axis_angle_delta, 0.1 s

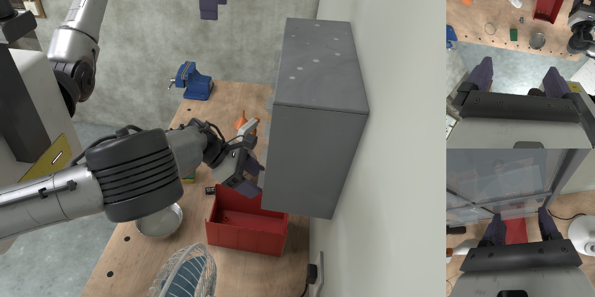R 514 155 328, 79 0 -61, 0 -100 1, 60. L 372 387 645, 0 0 -100, 0 -100 0, 94. Camera 549 -384 908, -15 73 -67, 98 20 0

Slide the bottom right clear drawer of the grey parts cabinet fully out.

right position: 0.0 0.0 0.0; rotation: 0.13 -0.90 -0.42 0.1; gripper: 4.4
